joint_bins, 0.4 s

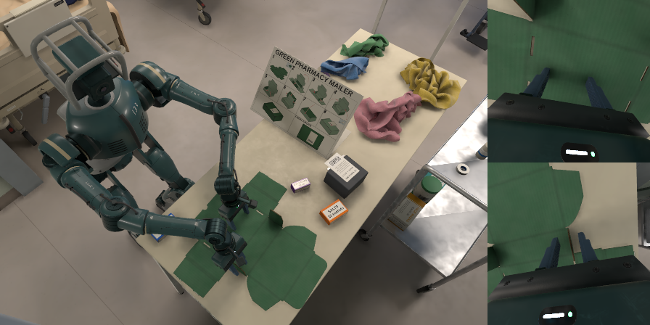R joints 98 9 -107 40 -86 66 35, 708 -125 70, 40 -1 -92, -3 -100 -1, 36. L joints 89 11 -92 67 77 -79 57, 596 30 17, 27 -1 -96, -2 -100 0, 70. Torso joints 313. Base. Camera 909 -385 1248, -31 43 -85, 81 58 0

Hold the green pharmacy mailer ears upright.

127 126 129 124 129 128 126 83 128 127 128 128 128 128 128 162 128 128 128 128
